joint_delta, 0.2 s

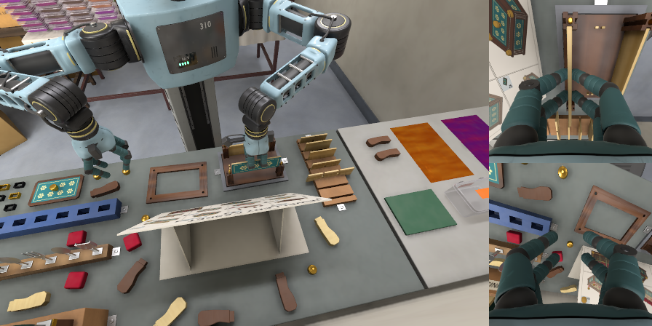R joints 94 98 -85 137 96 -97 -50, 313 -340 181, 0 0 -100, 0 100 0, 33, tips 19 -25 131, 19 25 131, -19 25 131, -19 -25 131. L joints 93 22 -99 98 -89 82 -122, 440 24 109, 1 0 -100, -95 31 -1, 0, tips 18 6 130, 19 -8 131, -19 -8 130, -19 7 130. Torso joints 673. Base. Camera 786 -194 691, -50 27 -82, 47 88 -1

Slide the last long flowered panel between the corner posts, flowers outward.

R500500500500500500500499t500500500i500501500m500499499r500500500 L497499497499496496501500t500474483i500539469m500537470r500464471 B500500500
